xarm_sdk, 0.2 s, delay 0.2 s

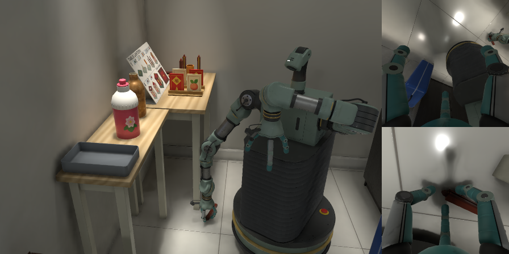R 125 -427 29, 0 0 -100, -98 -20 0, 46, tips 0 -31 147, 27 16 147, -27 15 147. L 448 69 827, 0 0 -100, 0 -100 0, 142, tips 0 82 147, 71 -41 147, -71 -41 147. Base. Camera 1431 483 1465, -70 -55 -45, -61 79 -2
right.set_servo_cartesian([125.1, -426.5, 28.5, 179.9, 0.1, -78.6])
right.set_gripper_position(276)
right.move_thumb(0.0, -30.6, 146.9)
right.move_index(27.3, 15.8, 146.7)
right.move_middle(-27.0, 15.1, 146.6)
left.set_servo_cartesian([447.9, 68.7, 826.9, -179.9, 0.1, 0.1])
left.set_gripper_position(850)
left.move_thumb(0.0, 82.0, 146.6)
left.move_index(71.1, -41.0, 146.5)
left.move_middle(-71.1, -41.0, 146.5)
base.move(0.0, 0.0, 0.0)

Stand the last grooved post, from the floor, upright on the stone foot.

right.set_servo_cartesian([117.7, -427.8, 18.1, 179.9, 0.0, -78.6])
right.set_gripper_position(277)
right.move_index(27.5, 15.6, 147.3)
right.move_middle(-27.1, 15.2, 146.5)
left.set_servo_cartesian([448.0, 68.6, 826.8, -179.9, 0.1, 0.1])
base.move(0.0, 0.1, 0.0)
